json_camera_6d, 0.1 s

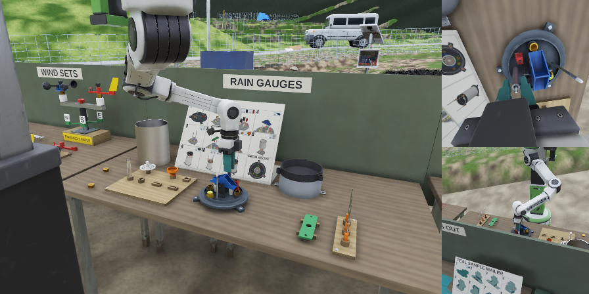R 32 80 1140, 0 95 32, -42 29 -86, 23. Base. Camera 548, 0 -95 -33
{"arm": {"position": [0.032, 0.080, 1.140], "rotation": [0.907, 0.135, -0.399, -0.421, 0.294, -0.858], "gripper": 0.023}, "base": [0.000, 0.000, 0.000]}

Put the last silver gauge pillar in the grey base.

{"arm": {"position": [0.030, 0.052, 1.131], "rotation": [0.907, 0.135, -0.398, -0.421, 0.295, -0.858], "gripper": 0.030}, "base": [0.000, 0.000, 0.000]}
